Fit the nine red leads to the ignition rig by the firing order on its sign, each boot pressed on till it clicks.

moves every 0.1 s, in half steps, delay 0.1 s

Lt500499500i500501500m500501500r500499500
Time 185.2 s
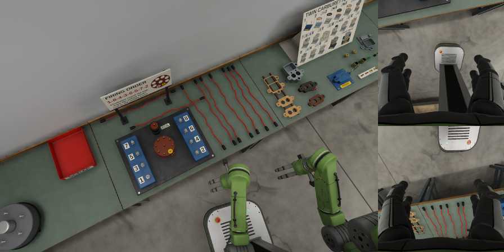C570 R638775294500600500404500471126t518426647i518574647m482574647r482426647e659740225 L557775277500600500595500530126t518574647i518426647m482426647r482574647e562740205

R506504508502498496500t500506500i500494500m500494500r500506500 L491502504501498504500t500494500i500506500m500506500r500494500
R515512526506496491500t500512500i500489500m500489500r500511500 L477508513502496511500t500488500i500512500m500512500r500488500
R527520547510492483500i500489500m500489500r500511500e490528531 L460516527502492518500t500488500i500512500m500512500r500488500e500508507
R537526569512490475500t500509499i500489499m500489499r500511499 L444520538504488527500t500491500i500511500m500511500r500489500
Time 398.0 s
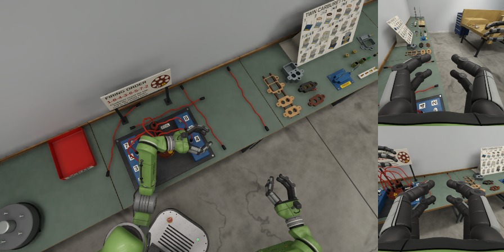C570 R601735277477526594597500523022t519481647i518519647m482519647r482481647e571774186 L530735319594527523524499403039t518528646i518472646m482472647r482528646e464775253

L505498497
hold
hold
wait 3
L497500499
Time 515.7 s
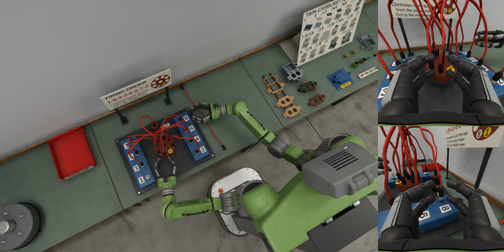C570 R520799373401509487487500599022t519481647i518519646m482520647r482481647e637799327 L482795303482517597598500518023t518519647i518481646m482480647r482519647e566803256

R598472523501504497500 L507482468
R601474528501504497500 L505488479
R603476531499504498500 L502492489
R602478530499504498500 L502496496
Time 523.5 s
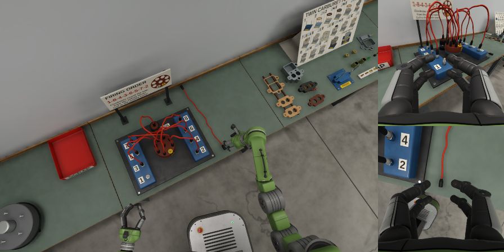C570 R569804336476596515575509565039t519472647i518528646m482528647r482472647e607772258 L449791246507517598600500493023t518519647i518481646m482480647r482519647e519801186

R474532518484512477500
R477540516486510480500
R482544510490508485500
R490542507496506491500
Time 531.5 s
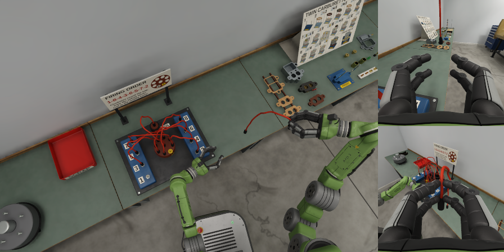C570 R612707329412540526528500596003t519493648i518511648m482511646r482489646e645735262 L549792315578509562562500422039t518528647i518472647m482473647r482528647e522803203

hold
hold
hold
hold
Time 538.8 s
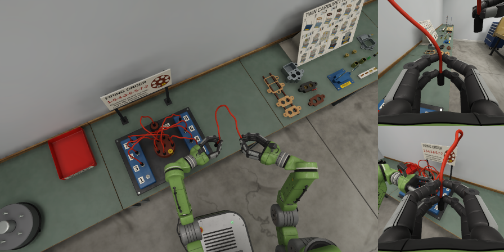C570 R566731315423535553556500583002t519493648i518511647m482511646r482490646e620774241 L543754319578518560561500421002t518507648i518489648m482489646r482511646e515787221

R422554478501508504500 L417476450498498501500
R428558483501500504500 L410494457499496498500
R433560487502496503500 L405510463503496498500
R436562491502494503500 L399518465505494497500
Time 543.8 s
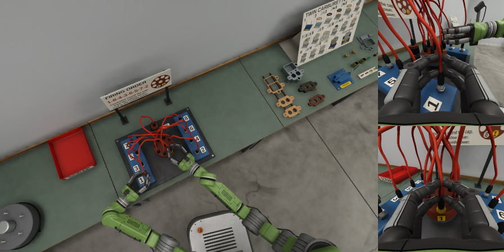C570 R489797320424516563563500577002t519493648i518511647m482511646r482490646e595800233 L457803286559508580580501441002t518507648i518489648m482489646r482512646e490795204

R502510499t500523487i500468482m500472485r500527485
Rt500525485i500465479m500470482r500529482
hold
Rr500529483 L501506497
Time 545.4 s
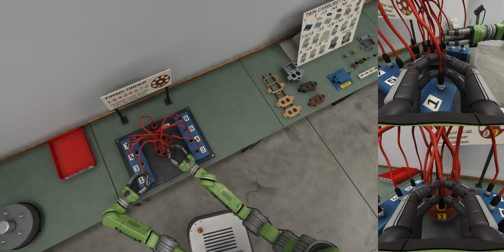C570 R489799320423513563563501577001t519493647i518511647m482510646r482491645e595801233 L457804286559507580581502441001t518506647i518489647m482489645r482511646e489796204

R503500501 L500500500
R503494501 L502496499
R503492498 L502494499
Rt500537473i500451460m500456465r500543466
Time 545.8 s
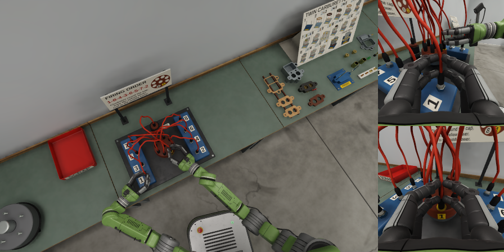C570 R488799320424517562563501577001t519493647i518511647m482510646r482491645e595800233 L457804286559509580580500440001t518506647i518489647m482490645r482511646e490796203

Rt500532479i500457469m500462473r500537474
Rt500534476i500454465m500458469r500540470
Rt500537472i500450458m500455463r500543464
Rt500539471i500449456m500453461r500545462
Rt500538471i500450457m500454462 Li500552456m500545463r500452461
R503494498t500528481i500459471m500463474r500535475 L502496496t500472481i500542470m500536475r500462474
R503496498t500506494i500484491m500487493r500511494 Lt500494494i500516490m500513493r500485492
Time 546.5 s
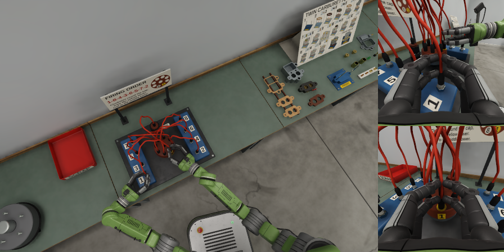C570 R488799320424517562563501577001t519493647i518511647m482510646r482492645e595800232 L457804286559509580580500440001t518506647i518489647m482490645r482511646e490795203

Rt500490499i500505499m500506500r500492501 L502498496t500510499i500494499m500494501r500505500
R505498497t500488500i500509500m500509501r500489502 Lt500512500i500490500m500491502r500508501
R507498495t500488501i500512501m500510501r500488502 L501498494t500513501i500488501m500490502r500508501
R512504492t500493501i500508501m500507501r500493501 L496502491t500507501i500492501m500493501
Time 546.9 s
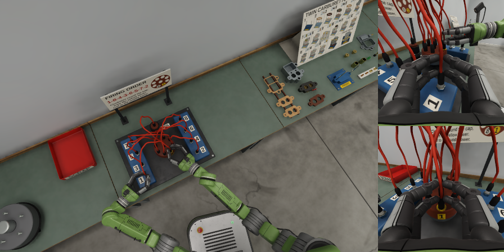C570 R489798320424517562563501577010t519486646i518512646m482513646r482487646e596800232 L457804286559509580580500441011t518514646i518487646m482486646r482515646e490795203

R517502489t500499500i500503500m500502500r500498500 L493502486t500501500i500498500m500498500r500502500
R524498481 L487496477
R534490472i500499500r500501500 L480488467r500499500
R543482464 L475480459r500499500
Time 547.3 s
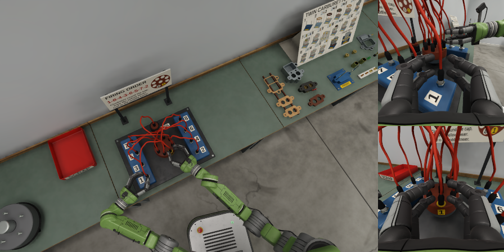C570 R492798318424517562563501577024t519480647i518520647m482520647r482480647e598801230 L455804283559509580580500441024t518520646i518480647m482480647r482520647e489795202

R551472458 L475474456
R556466455 L482468459
R563462450 L503466472498502501500
R566460448 L525464488498506501500
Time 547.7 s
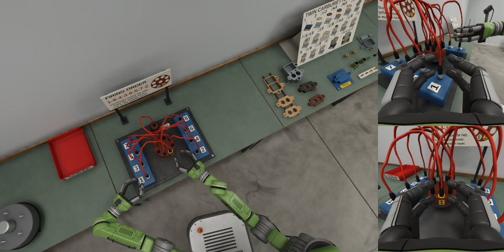C570 R502793309424517562563501577023t519480647i518519647m482519646r482481647e607803223 L449799274559509580581500441023t518519646i518480647m482480647r482519647e486792200

R564464452 L552464506498506501500
R554470458 L573466523498506504500
R540478470 L586466531498508504500
R525486480 L591466535498510501500
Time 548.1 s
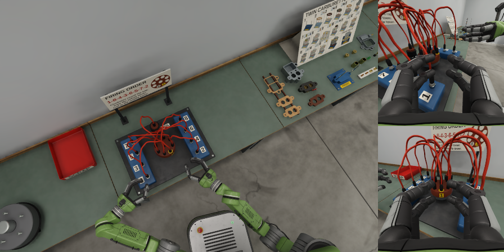C570 R515785298424517562563500577022t519481647i518519647m482519646r482481647e618803214 L459791275562512578578501438023t518519646i518480647m482480647r482519647e492793199

R512494489 L592468536498510501500
R505496494 L592470536497508502500
L592468536497508502500
L591468535498508501500
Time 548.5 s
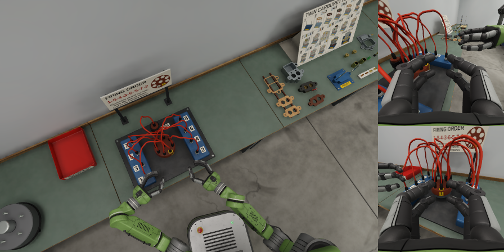C570 R518783296424517562563501577022t519481647i518519647m482519646r482481647e621803212 L479785283566515573574500433023t518519646i518480647m482480647r482519647e503794200

L581470530499508503500
R502498499 L566476525499506503500
L546484517498504501500
L530490509
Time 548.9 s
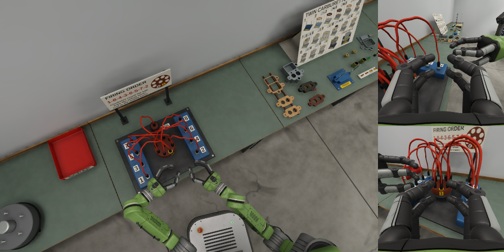C570 R519783296424517562563501577022t519481647i518519647m482519646r482481647e621803212 L497779290570517570571501429023t518519646i518480647m482480647r482519647e509794201

L515492504500502500500
L506496501
hold
hold
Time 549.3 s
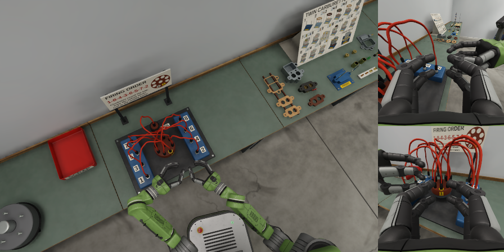C570 R519783296424517562563501577022t519481647i518519647m482519646r482481647e621803212 L501777291571518568569500428023t518519646i518480647m482480647r482519647e510794201

hold
R519474489500484500500t500497500i500503500m500503500r500497500 L492488467t500503500i500497500m500497500r500503500
R538448477500468500500t500492500i500509500m500508500r500492500 L482476435t500509500i500492500m500492500r500509500
R544436472500462500500t500487500i500514500m500513500r500487500 L481474426t500513500i500487500m500487500r500514500
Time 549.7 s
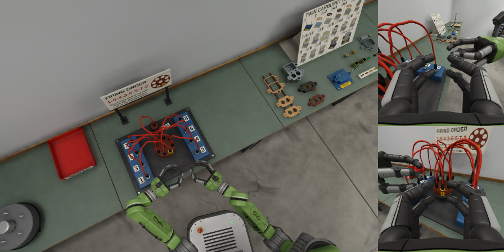C570 R521780294419517556557501582025t519479647i518520647m482520646r482480647e622803211 L499776287571518569570500428025t518521646i518479647m482479647r482520647e511794200

R541438472500462500500 L482476430
R536444475500466500500i500507500 L484480441
R530454480502470499500 L486484454
R521468485502478499500 L491490470
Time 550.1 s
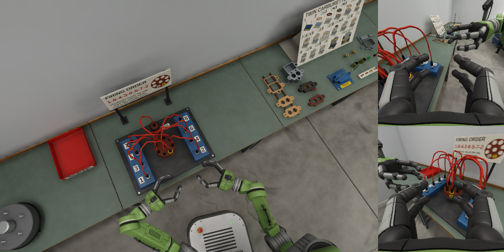C570 R529767288407517533534501594049t519467647i518533647m482532647r482468647e621800213 L495771273570518569570500429049t518532646i518468647m482468647r482533647e512792195

R515480490500486500500m500501500 L495492479
R508488494 L498494487
R505494497500498500500
R503498498500498500500
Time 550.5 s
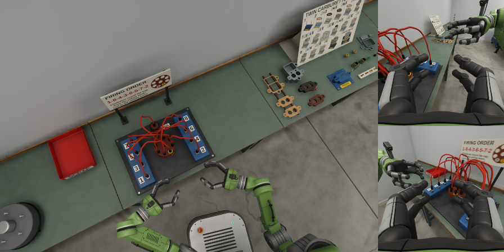C570 R531763286405517525525500597049t519467647i518533647m482533647r482467647e620798216 L493770269571518569570500428049t518533646i518467647m482467647r482533647e512791194

R502498499
hold
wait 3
R502500496
hold
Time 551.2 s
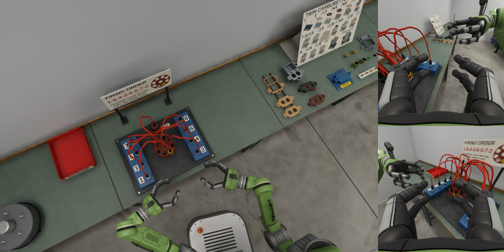C570 R531763286405518524525500597049t519467647i518533647m482533647r482467647e620798216 L493770269571518568569500428049t518533646i518467647m482467647r482533647e511791194

hold
hold
hold
hold
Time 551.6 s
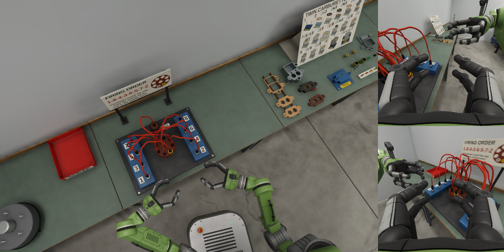C570 R531763286405518524525501597049t519467647i518533647m482533647r482467647e620798216 L493770269571518568569500428049t518533646i518467647m482467647r482533647e511791194

hold
hold
hold
hold
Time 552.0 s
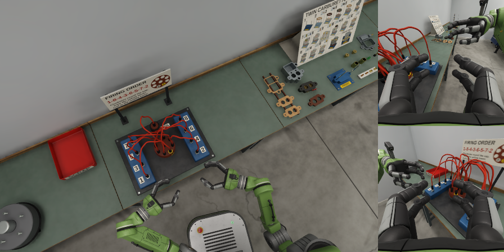C570 R531763286405518524525500597049t519467647i518533647m482533647r482467647e620798216 L493770269571518568569500428049t518533646i518467647m482467647r482533647e511791194

done
